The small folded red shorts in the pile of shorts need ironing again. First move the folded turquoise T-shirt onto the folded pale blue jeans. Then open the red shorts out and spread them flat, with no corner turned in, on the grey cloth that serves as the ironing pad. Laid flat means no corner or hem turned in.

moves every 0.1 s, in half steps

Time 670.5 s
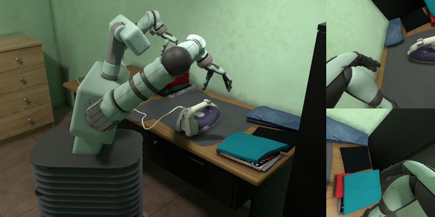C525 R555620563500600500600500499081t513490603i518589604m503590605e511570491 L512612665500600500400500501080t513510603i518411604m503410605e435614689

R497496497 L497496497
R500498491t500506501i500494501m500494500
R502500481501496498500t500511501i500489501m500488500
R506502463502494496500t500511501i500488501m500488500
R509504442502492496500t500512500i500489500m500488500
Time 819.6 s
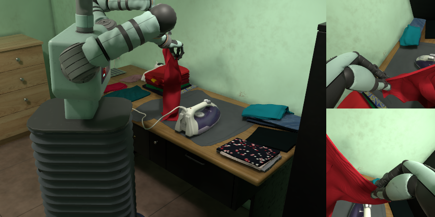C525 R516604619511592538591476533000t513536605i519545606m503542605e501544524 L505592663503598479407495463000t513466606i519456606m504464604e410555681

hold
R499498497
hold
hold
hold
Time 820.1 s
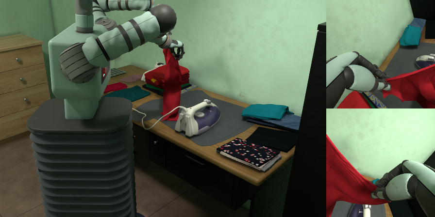C525 R517604619511592538591476533000t513536605i519545606m503542605e501544524 L505592663503598479407495463000t513466606i519456606m504464604e410555681

hold
hold
hold
hold
hold
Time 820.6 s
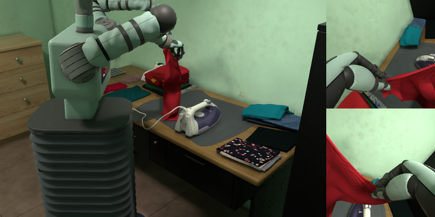C525 R517604619511592538591476533000t513536605i519545606m503542605e501544524 L505592663503598479407495463000t513466606i519456606m504464604e410555681

R495492496499500502500 L495490498499498502500
R492486494498500504500 L491486496498498504500
R487478494498502505500 L484478493499498506500
R485470493497504507500 L478470490498496508500e500500500
R482464492496504509500 L474464490497494512500e502498501
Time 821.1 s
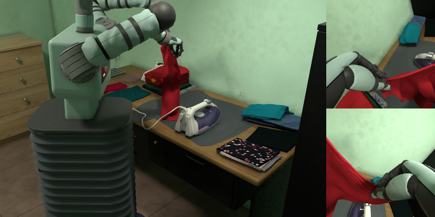C525 R515600618507593536593480532000t513536605i519545606m503542605e500541524 L502589662499598478409490460000t513466606i520456606m504464604e410555681

R478462490495504511500 L470462488496494514500e503492499
R476462491495504511500 L467464489498494514500e502490496
R477466494495506511500 L465466490498494514500
R472472498494506513500 L459472492496492514500
R471476502494506513500 L458476496496492514500
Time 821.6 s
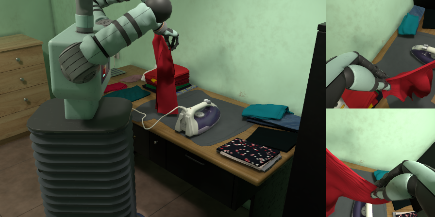C525 R508591617499595532596492528000t513536605i519545606m503542605e497535523 L493580660488596475414477455000t513465606i520456606m504464604e409552680

R471482502495504511500 L459480499497492512500
R475484502497504507500i495467479 L465484499498494510500
R482490501498504505500 L475490497498496508500
R489492499498502504500 L484492497499496506500e496502500
R495494498 L490494498e499504502
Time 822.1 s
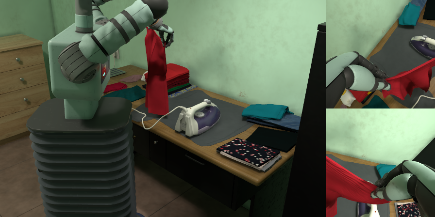C525 R503588618493596529597499525000t513536605i519545606m503542605e494533526 L485577660481594472419469451000t513465606i520456606m504464604e405551677

hold
hold
hold
hold
hold
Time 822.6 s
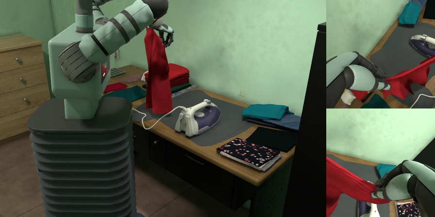C525 R503588618493596529597500525000t513536605i519545606m503542605e494533526 L485577660481594472419469451000t513465606i520456606m504464604e405551677

hold
hold
hold
hold
hold
